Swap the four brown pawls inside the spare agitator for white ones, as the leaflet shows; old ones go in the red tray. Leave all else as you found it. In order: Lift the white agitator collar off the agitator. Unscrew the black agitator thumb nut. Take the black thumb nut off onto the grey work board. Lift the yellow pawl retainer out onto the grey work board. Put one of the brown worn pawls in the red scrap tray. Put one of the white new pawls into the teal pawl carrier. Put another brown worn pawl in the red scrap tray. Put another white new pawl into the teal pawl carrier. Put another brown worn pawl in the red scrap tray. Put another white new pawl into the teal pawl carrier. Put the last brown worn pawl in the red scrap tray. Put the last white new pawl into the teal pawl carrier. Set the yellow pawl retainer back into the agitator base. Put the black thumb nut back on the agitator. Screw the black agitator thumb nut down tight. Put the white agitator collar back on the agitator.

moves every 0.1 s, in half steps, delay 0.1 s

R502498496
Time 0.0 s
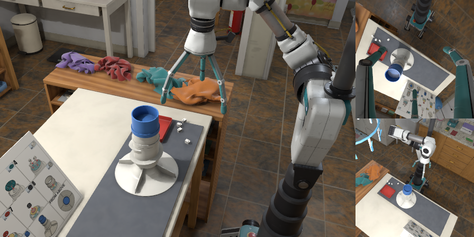C539 R515640444500600500477500403175t500404700i583548700m417548700e554583525

B499504500
B497515500
B494529500
B491543500
B489553500
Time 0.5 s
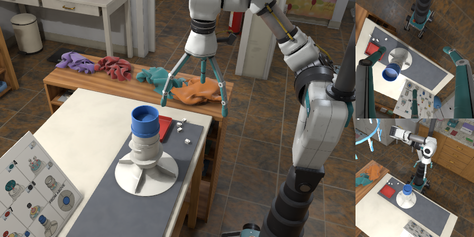C539 R515640438500600499477499403175t500404700i583548700m417548700e554583518

B488558500
B487557500
B488553500
R505496513 B490545500
B493534501
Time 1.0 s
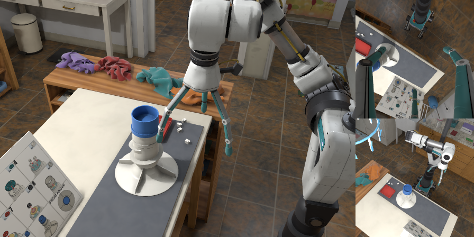C539 R514640403500600500478500403175t500404700i583548700m417548700e553583487

B495520501
B498508500
hold
hold
hold
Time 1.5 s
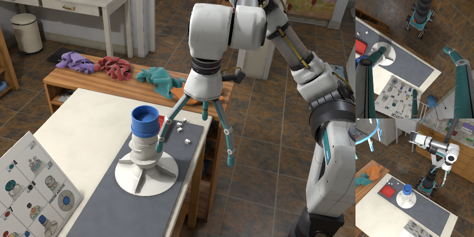C539 R514640397500600500478500403175t500404700i583548700m417548700e554583480

hold
hold
hold
hold
hold
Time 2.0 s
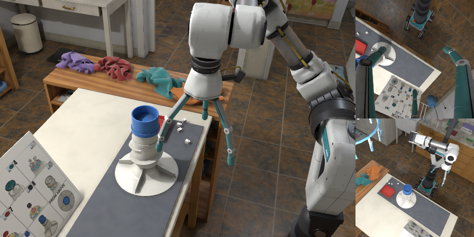C539 R514640397500600500478500403175t500404700i583548700m417548700e553583478

hold
R492504518t500501500i499500500m501500500
R479508541t500507500i494497500m506497500
R460516574t500512500i490494500m510494500
R447522599t500511500i490494500m509494500e497534569
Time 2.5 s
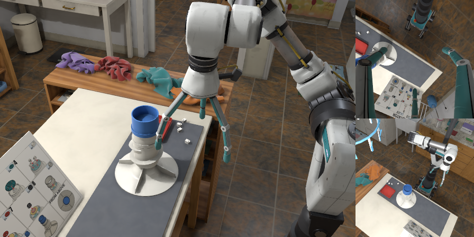C539 R512641401500600500478500403168t500410700i578545700m422545700e553584480

R437528616t500511500i491494500m509494500e500538577
R432530627t500511500i491494500m509495500e502542578
R429530633t500511500i491495500m509495500e503546576
R428530634t500511500i490495500m510495500e503548571
R428530634t500511500i490495500m510495500e503546565
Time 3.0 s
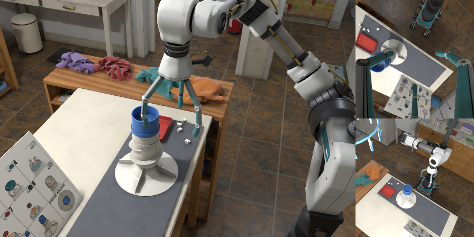C539 R498647426501600499478499403130t500429700i562536700m438536700e553592496

R429532633t500500499i499500500m501500500
R429534633t500515500i482489500m518489500
R431540629t500503500i499499500m501499500
R437552616t500502500i499499499m501499499e499548541
R450564596t500496499i505503499e501546538
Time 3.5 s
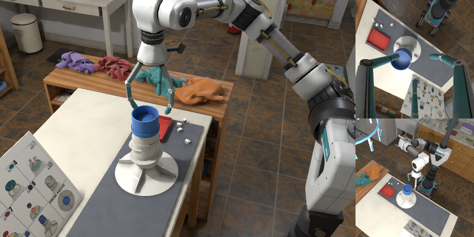C539 R483654455501600499478499403103t500442700i550529700m450529700e554602508

R468568560504500502500t500499500e499542530
R485562528e498534523
R497542507e500522515
Re501508507
hold
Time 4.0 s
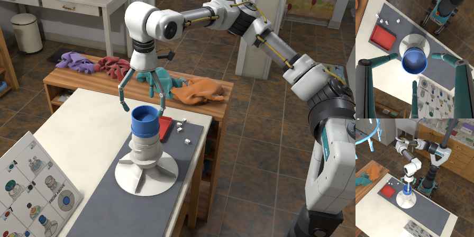C539 R477667465500600500478500403107t500440700i552530699m448530699e553610514

hold
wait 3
R502496495
R503496493
hold
R502496495
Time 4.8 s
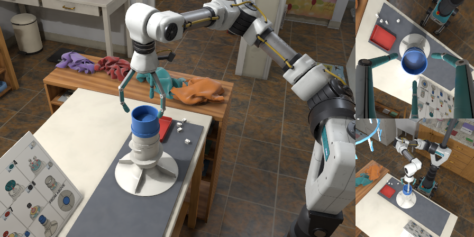C539 R477667465500600500478500403107t500440700i552530699m448530699e554609514

hold
hold
R498516499
R496536500
R496564500
R498582499
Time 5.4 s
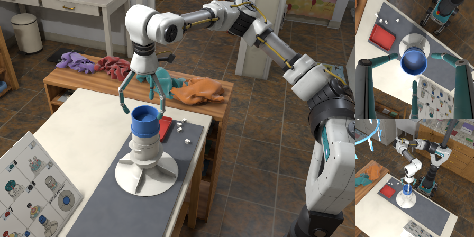C539 R477669465500600500478500403107t500440700i552530699m448530699e553610514

R501594498
R502594496e496540518
R501582498
R503566497
R503546497
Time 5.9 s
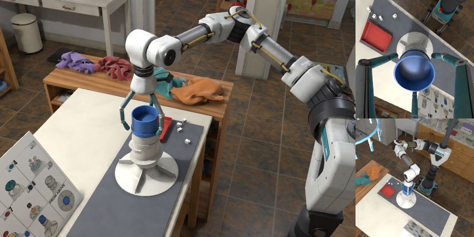C539 R476688465500600500478500403107t500440700i552530699m448530699e552618517

R503532497
R501518498
hold
R502500496
hold
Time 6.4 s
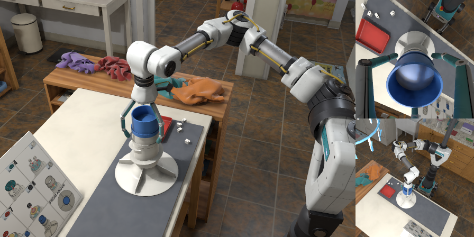C539 R476695465500600500478500403107t500440700i552530699m448530699e551622518

hold
Rt500505500i495497500m505497500
Rt500511500i490494500m510494500
Rt500512500i489494500m511494500
Rt500512500i489494500m511494500
Rt500503500i495497500m505497500
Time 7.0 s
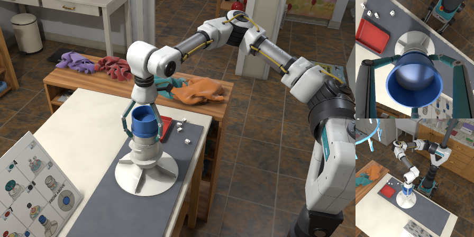C539 R476695465500600500478500403086t500450700i543525699m457525699e551622518

Rt500511498i486491498m516491498
Rt500519497i475485496m526485496
Rt500521497i473484495m528484495
R502494496t500520497
R502486496m526484495
R502476496
R501464498
R500450496
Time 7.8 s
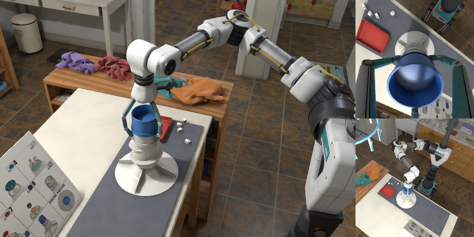C539 R476693465500600500478500403083t500452699i541524699m459525699e551621518

R498434490
R487430466e486470467
R468442431e464470438
R449460398e444480411
R439482378e432492393
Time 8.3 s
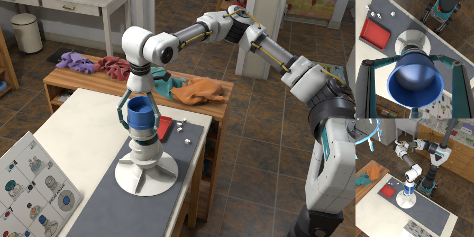C539 R473681459500600500478500403083t500452699i541524699m459525699e549616513

R438504375e433506391
R441528379e437520392
R445556388e445534403
R451582403e452548417
R459602416e456558427
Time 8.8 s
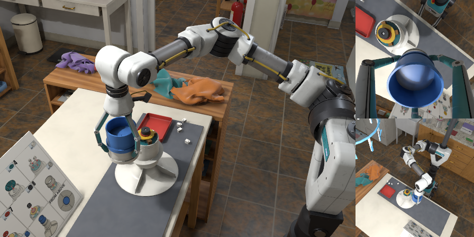C539 R460686435501600500478501403083t500452699i541524699m459525699e535617490

R464612424e463564435
R469618433e466568439
R473622439e473574444
R479626453e478578457
R486630467e484576468
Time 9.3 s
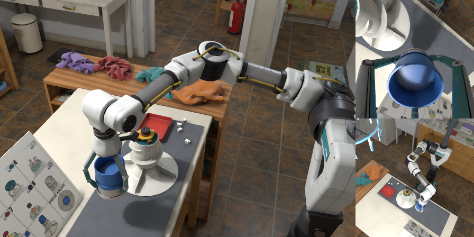C539 R453711420501600500478500403083t500452699i541524699m459525699e527630476

R495620482e489568482
R500602491e492556488
R502574496
R501550498
R501532498
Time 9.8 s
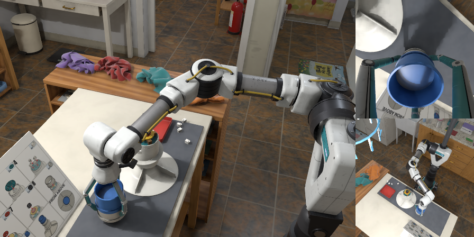C539 R451733417501600500478500403083t500452699i541524699m459525699e524643471

R503520499
R503510499499500502500
hold
hold
R502498496
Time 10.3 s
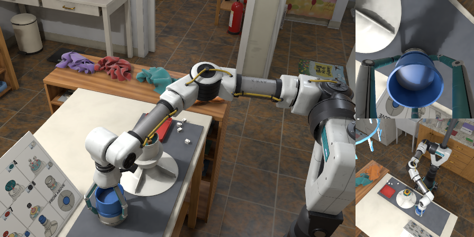C539 R451737417500600500478500403083t500452699i541524699m459525699e524646471

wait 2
Rt500514499i480488497m520487497
Rt500505499i493496499m507496499
Rt500499500i501500500m500501500
Rt500499500i501501500m499501500
Rt500499500i501501500m499501500
Rt500498500i502501500m498501500
Rt500495500i505503500m495503500
Rt500491500i508504500m492504500
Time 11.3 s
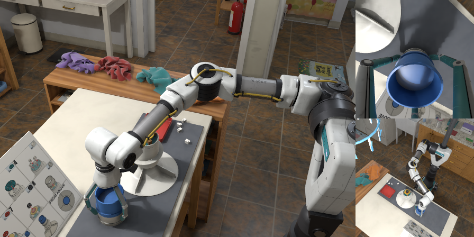C539 R451737417500600500478500403090t500448699i544526699m456526699e524646471

R503498499m494503500
hold
R503496499
R501486498t500500501
R501474498
R501456498
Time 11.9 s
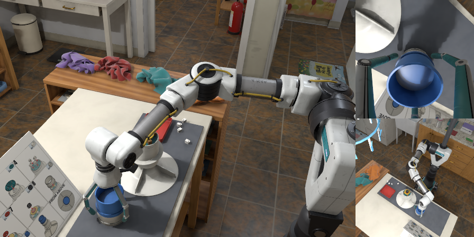C539 R451737417500600500478500403106t500440699i551529699m449530699e524645471

R503438499
R503414499e503458499
R503398497e504446495
R502392496
R503402497
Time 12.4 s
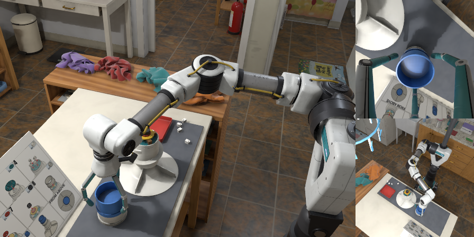C539 R451723417499600500477499403106t500440700i551529699m449530699e525638472

R503432497
hold
hold
hold
hold
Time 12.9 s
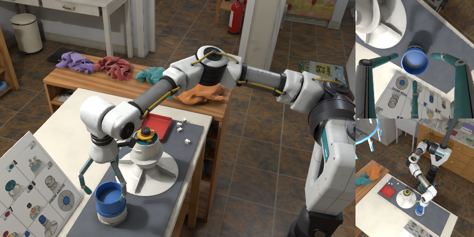C539 R451711417500600500478500403106t500440700i551529699m449530699e526632472

R504472502500520500500t500505500i495497500m505497500
R507448508500544500500t500510500i490494500m510494500
R514430522500578500500t500511500i489494500m510494500e512456517
R522432534500604500500t500512500i489494500m510494500e518446528
R528436545500622500500t500512500i489494500m510494500e524442539
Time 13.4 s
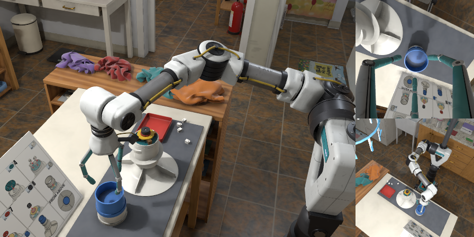C539 R452703419500600500451500413082t500452700i541523699m459524699e527628473

R529440553500630500500t500512500i490494500m510494500e530444546
R532444556500632500500t500512500i490494500m510494500e530444544
R534446557500634500500t500503500i498499500m503499500e531446543
R535452559501634498500t500509498i489494498m511494498e536448542
R536456560498634499500t500505500i496498500m504498500e539450546
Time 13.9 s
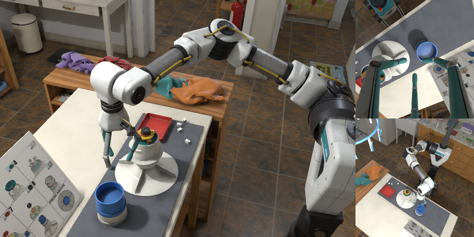C539 R458691431499600500401499487052t500468700i528516699m472516699e533615483

R538464566498632499500t500502500i498499500m502499500e542450548
R539470568500632500500t500509498i490494498m510494498e545452547
R541476569500632500500t500499500i501500500m500500501e546454545
R541484569500634500500t500497501i503502501m497501501e546458543
R540490571500634500500t500495501e547460541
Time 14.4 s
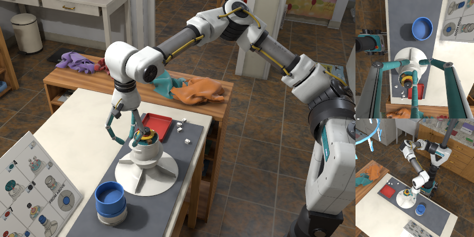C539 R466685445499600500432500573035t500475699i520511698m480512699e543604493

R540496571500632500500m498501500e549462537
R540498571498632499500e549462533
R541502569500628500500e548464530
R535510558500600500500e539476526
R529518544501566498500e525490522
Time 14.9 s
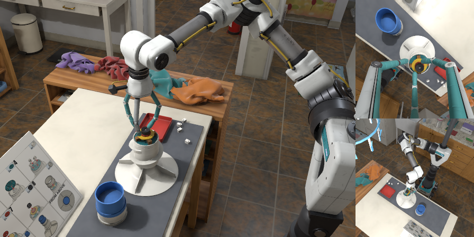C539 R474685461500600500520500598042t500472699i523514699m476514700e554595501

R517518525501534498500e511500514
hold
hold
hold
hold
hold
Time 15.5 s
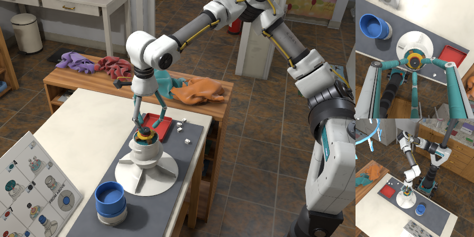C539 R477688465500600500540500592042t500472699i523514699m476514700e557593504

R501500498
R499504497
R499508497
R500510496
R502512496
R502512496
R503512499
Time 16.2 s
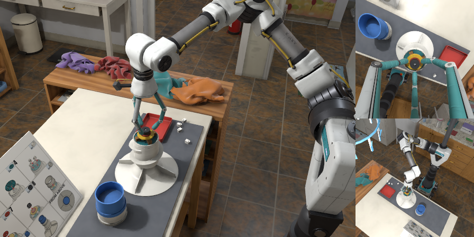C539 R476689465500600500540500592042t500472699i523514699m476514700e557594504

R501512498
R501510498
R502510496
R502510496
R503512497
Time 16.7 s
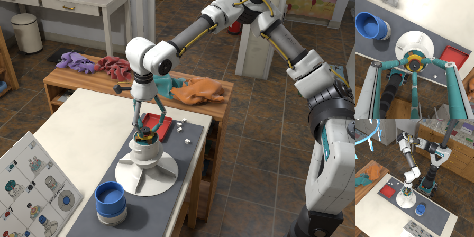C539 R476692465500600500540500592042t500472699i523514699m476514700e556595504

R503512497
R502512496
R502498496
hold
Ri501500501
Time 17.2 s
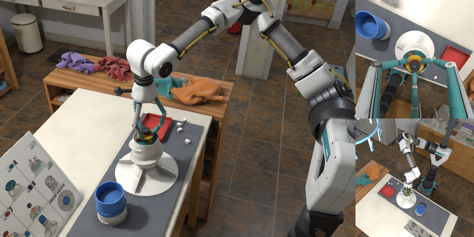C539 R476694465500600500540500592042t500472699i523514699m477514699e556596504

hold
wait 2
R502492496
R502488496
R502486496
hold
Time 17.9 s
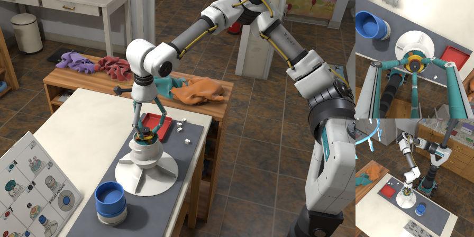C539 R476693465500600500540500592042t500472699i524514700m476514699e556596504

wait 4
R501498498
hold
hold
R503498499
hold
hold
Rt500505500i494497499m505497500
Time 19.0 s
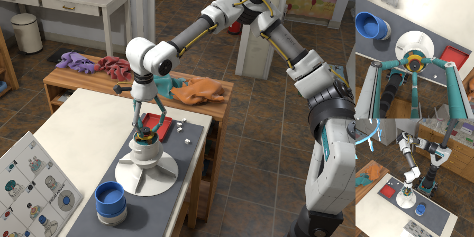C539 R476692465500600500540500592042t500472699i524514700m476514699e556595504

Rt500511500i489494499m509494500
Rt500511500i489494500m510494500
Rt500502499i496498499m504498499
Rt500506497i492495496m508496496
Rt500510496i486492494m513493494
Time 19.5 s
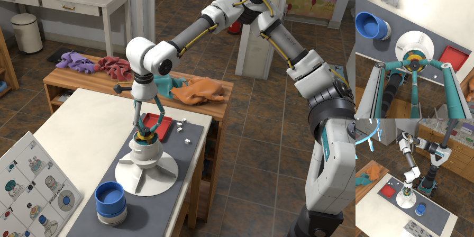C539 R476692465500600500540500592027t500480699i517510700m483509700e556595504

R502498496500496500500t500511497i486492495m513493495
R502496496500486500500t500510497
R502496496500468500500i487491495
R502496496500442500500
R502496496499414502500t500510497i486490495m515493495e496526523
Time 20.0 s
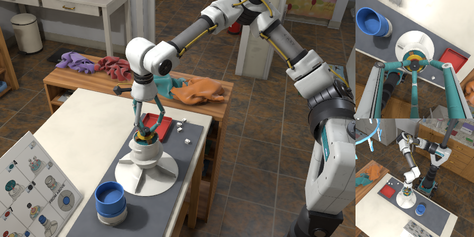C539 R476692465501600500530500595025t500481698i516510699m484509699e556596505

R503496497500386500500t500509498i488490496m513494496
R503496497500368500500e494536528
R502496496500360500500
R501496498500358500500e493540525
R502496496500356500500
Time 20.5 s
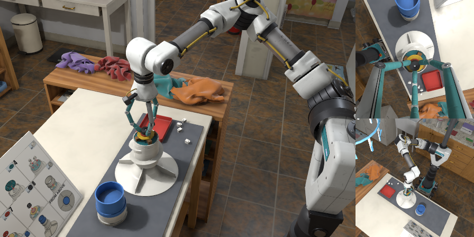C539 R476692465500600500448500586025t500481699i516509699m484509699e555602510

R503498497500356500500e493538521
R503496497500354500500
R503496497500354500500t500511497i485490494m515492495e493534516
R503498497500356500500t500512496i483489493m517491494
R501496498500356500500i483488493e491532511
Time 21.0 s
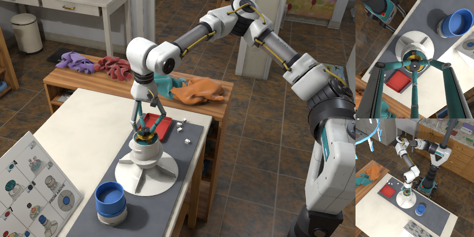C539 R476692465500600500400500499024t500481699i516510699m484509699e554610514

R502498496500356500500t500513496i481487492m519489493
R501496498500354500500t500513496e491530509
R503496497502354501500
R503496499502356501500m519490493e494526508
R503496497502356501500
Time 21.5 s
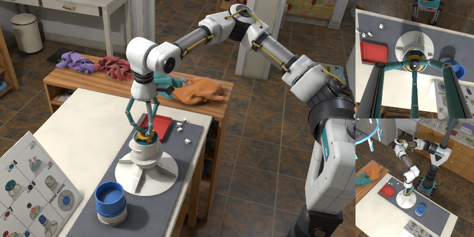C539 R476692465500600500451500413024t500482699i516509699m484509699e553616517

R503496499500356500500e494528508
R503496499500354500500
R501496498500354500500e495526506
R503498497502356501500t500511496i485488493m516492494
R502496496502356501500t500512496i483487492m518490493e495518502
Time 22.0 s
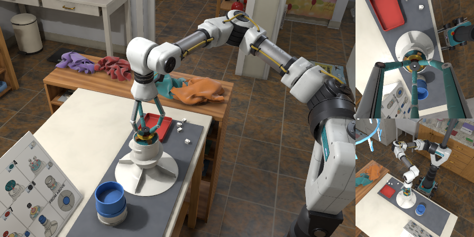C539 R476692465500600499550499413024t500482699i516509699m484509699e552622519

R503496497502356501500t500508498i488490495m512493496
R501496498500354500500i488491495
R501496498500354500500m513494496e498522505
R501496498500364500500t500510497i487491495m514494495
R501496498502384501500t500511497i486490494m515493495
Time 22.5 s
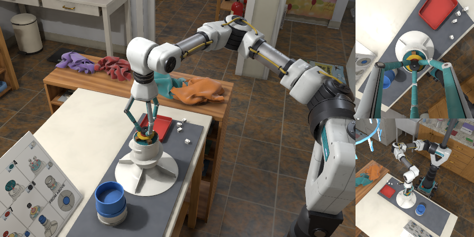C539 R476692465500600499600500499025t500481699i516509699m484509699e551626519

R501498498500414500500t500512496i485489493m516492494
R501498498500450500500
hold
Ri485489494
hold
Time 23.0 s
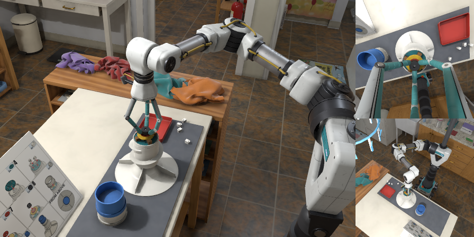C539 R476692465500600500589500545024t500481698i516509698m484509699e550629520

hold
R502496496502510501500t500508498i489492496m512494496
R502496496502522501500t500503499i496497499m504498499e503490499
R502496496500546500500t500499500i501500500m499500500
R503496499500570500500t500499500i501501500m498500500
R503498499500600500500t500498500m498500500e503488499
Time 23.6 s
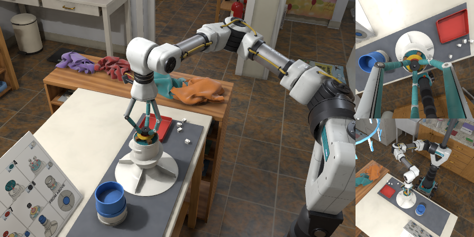C539 R476692465500600500594500535026t500480699i517509699m484510699e550627519

R503498497500622500500t500498500i501502500m498500500
R502498496500636500500e503482497
R502498496500642500500m498501500
R501498498500644500500t500499500i502501500e502478495
R502498496500644500500
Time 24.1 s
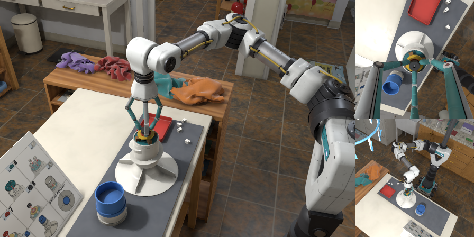C539 R476692465500600500589500454032t500478699i519511699m480511699e551624519

R502496496500644500500t500499501
R503498497500644500500t500499501e504480495
R502498496502644501500
R502496496502644501500e505476494
R502496496500644500500
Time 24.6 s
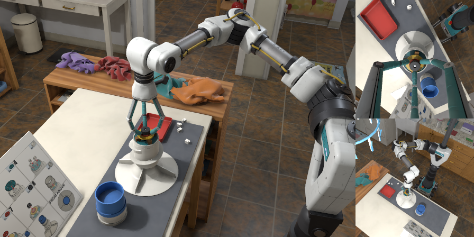C539 R476692466500600500505500400035t500476700i520512699m479512699e552620518

R501496498500644500500e506474492
R503498499500644500500
R501498498500644500500e507472490
R502498496500644500500
R502496496500644500500e507472490
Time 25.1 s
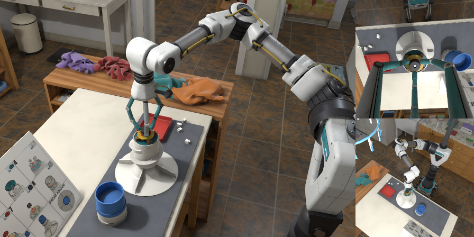C539 R476692465500600500417500444035t500476700i520512699m479512699e553614516

R503498497500644500500
R503498497500644500500e508470488
R503498497500644500500
R501496498502644501500e508466482
R501496498502644501500
